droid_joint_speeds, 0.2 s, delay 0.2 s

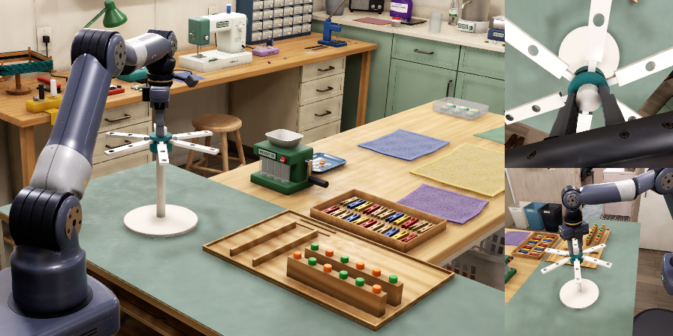R joints -26 46 45 0 88 71, 581 255 265, 0 1 -100, -70 -71 0, 31. Torso joints 581. Base. Camera -689 -1161 869, 71 61 -35, 66 -75 4

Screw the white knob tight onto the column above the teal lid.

[0.00, 0.03, -0.05, 0.01, 0.05, 2.17, 1.00, 0.000, 0.000, 0.000, 0.00]
